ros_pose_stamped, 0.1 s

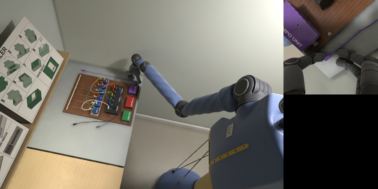R 659 -713 12, -3 4 -100, 70 -71 -5, 31, tips 0 -27 158, 15 26 160, -15 26 160. Base. Camera 597 443 1557, -1 -56 -83, -98 -16 12
pose: {position: {x: 0.6590, y: -0.7131, z: 0.0117}, orientation: {x: -0.924, y: -0.382, z: 0.009, w: 0.025}}
gripper: {position: 0.0309}
thumb: {thumb_x: 0.0000, thumb_y: -0.0274, thumb_z: 0.1581}
index: {index_x: 0.0152, index_y: 0.0262, index_z: 0.1601}
middle: {middle_x: -0.0152, middle_y: 0.0256, middle_z: 0.1600}
base: {forward: 0.0000, left: 0.0000, turn_left: 0.000}

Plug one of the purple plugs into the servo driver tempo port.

pose: {position: {x: 0.6576, y: -0.7137, z: 0.0073}, orientation: {x: -0.924, y: -0.382, z: 0.009, w: 0.025}}
thumb: {thumb_x: 0.0000, thumb_y: -0.0274, thumb_z: 0.1582}
index: {index_x: 0.0152, index_y: 0.0262, index_z: 0.1600}
middle: {middle_x: -0.0152, middle_y: 0.0256, middle_z: 0.1601}
base: {forward: 0.0000, left: -0.0002, turn_left: 0.000}
